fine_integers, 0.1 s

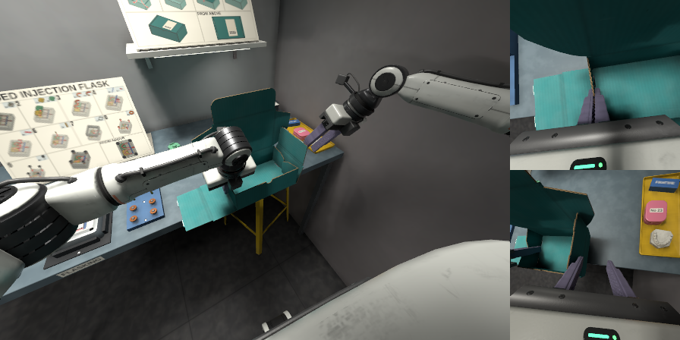R 505 -374 911, 39 31 -87, 10 -95 -30, 57. L 513 -84 819, 39 4 -92, 11 -99 1, 3. Base. Head -22 44. Camera 143 -31 1253, 67 -27 -69, -38 -93 0
50513,-37365,91133,-27627,-510,-5826,5750,51323,-8382,81864,-30556,-1714,-6314,257,0,0,0,-3892,7663

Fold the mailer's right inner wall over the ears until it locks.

51360,-34801,91545,-27627,-530,-5148,6056,51272,-8262,80019,-30564,-1683,-6001,150,6,-1,-1,-3888,7658
